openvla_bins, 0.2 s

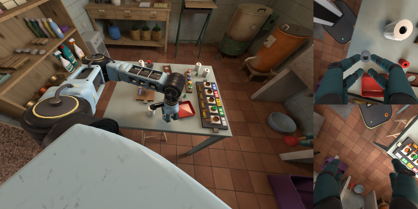R 455 142 257, 0 54 84, -54 -70 46, 112, tips 19 -66 131, 19 66 131, -19 66 131, -19 -66 131. L 60 56 545, 0 55 84, -26 -81 53, 19, tips 19 17 131, 19 -18 131, -19 -12 130, -19 13 130. Base. Head 35 57. Camera 548, 0 -54 -84

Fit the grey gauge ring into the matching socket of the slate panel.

128 128 128 128 128 128 255 128 128 128 128 128 128 128 128 128 128 128 128 138 128 126 130 135 135 9 128 128 128 128 128 128 128 128 128 128 129 128 128 128 128 128 128
